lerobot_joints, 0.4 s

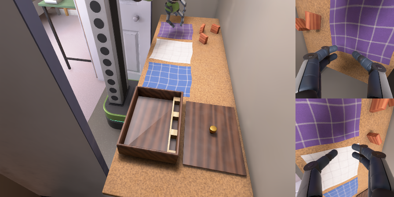R joints -54 2 86 14 -99 57, 332 100 923, 38 -1 -92, 92 -2 38, 35, tips 0 -27 145, 12 26 147, -12 26 147. L joints 17 -20 108 -6 -105 -19, 339 293 924, 38 -1 -93, -93 2 -38, 36, tips 0 27 145, 12 -26 146, -12 -26 146. Torso joints 833. Base. Camera 343 -1069 1451, -12 66 -74, 98 18 0
{"right_j1.pos": -54.4, "right_j2.pos": 2.4, "right_j3.pos": 86.4, "right_j4.pos": 14.3, "right_j5.pos": -98.9, "right_j6.pos": 56.5, "right_grip.pos": 28, "right_thumb_x.pos": 0.0, "right_thumb_y.pos": -26.6, "right_thumb_z.pos": 145.3, "right_index_x.pos": 11.5, "right_index_y.pos": 25.5, "right_index_z.pos": 146.7, "right_middle_x.pos": -11.5, "right_middle_y.pos": 25.5, "right_middle_z.pos": 146.7, "left_j1.pos": 16.7, "left_j2.pos": -19.8, "left_j3.pos": 107.6, "left_j4.pos": -5.5, "left_j5.pos": -104.5, "left_j6.pos": -18.7, "left_grip.pos": 28, "left_thumb_x.pos": 0.0, "left_thumb_y.pos": 27.1, "left_thumb_z.pos": 145.3, "left_index_x.pos": 11.5, "left_index_y.pos": -25.9, "left_index_z.pos": 146.5, "left_middle_x.pos": -11.5, "left_middle_y.pos": -25.9, "left_middle_z.pos": 146.5, "t1.pos": 832.9, "forward.pos": 0.0, "left.pos": 0.0, "turn_left.pos": 0.0}

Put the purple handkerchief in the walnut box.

{"right_j1.pos": -58.0, "right_j2.pos": 5.5, "right_j3.pos": 77.7, "right_j4.pos": 16.9, "right_j5.pos": -92.9, "right_j6.pos": 58.6, "right_grip.pos": 28, "right_thumb_x.pos": 0.0, "right_thumb_y.pos": -27.6, "right_thumb_z.pos": 145.3, "right_index_x.pos": 11.5, "right_index_y.pos": 25.8, "right_index_z.pos": 146.8, "right_middle_x.pos": -11.5, "right_middle_y.pos": 25.8, "right_middle_z.pos": 146.8, "left_j1.pos": 23.1, "left_j2.pos": -19.9, "left_j3.pos": 102.5, "left_j4.pos": -8.5, "left_j5.pos": -100.1, "left_j6.pos": -24.6, "left_grip.pos": 29, "left_thumb_x.pos": 0.0, "left_thumb_y.pos": 27.4, "left_thumb_z.pos": 145.3, "left_index_x.pos": 11.5, "left_index_y.pos": -25.6, "left_index_z.pos": 146.6, "left_middle_x.pos": -11.5, "left_middle_y.pos": -25.6, "left_middle_z.pos": 146.6, "t1.pos": 833.0, "forward.pos": -0.2, "left.pos": 0.0, "turn_left.pos": 0.0}
